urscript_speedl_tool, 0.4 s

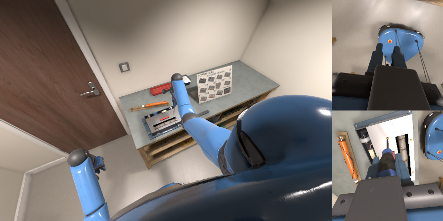R 70 708 639, 0 100 0, 38 0 -92, 30. L -378 759 160, 0 100 0, 89 0 45, 22. Base. Head -27 52. Camera 1763, 0 79 62, 100 0 0

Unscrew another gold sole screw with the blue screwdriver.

speedl(in_tool([0.001, 0.000, 0.016, -0.01, 0.00, 1.03]), a=5) # right
rq_move(255) # right
speedl(in_tool([0.000, 0.000, 0.000, 0.00, 0.00, 0.00]), a=5) # left
rq_move(196) # left
set_base([0.000, 0.000, 0.000])
set_head([0.00, 0.00])
